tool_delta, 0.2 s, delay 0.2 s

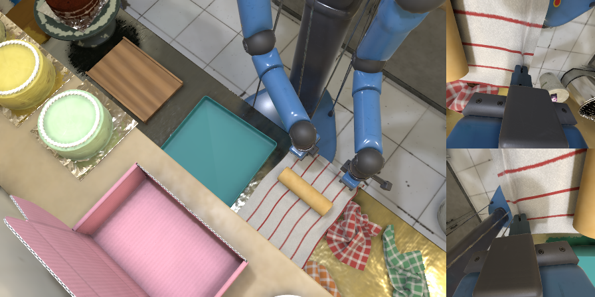R 216 1240 416, 19 98 10, -67 20 -72, 2. L 347 1242 307, 0 100 0, 69 0 73, 2. Base. Camera 2078, -5 94 33, 100 5 0

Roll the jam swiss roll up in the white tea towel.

R500490502501500500502 L500510500500500500503 B500500500
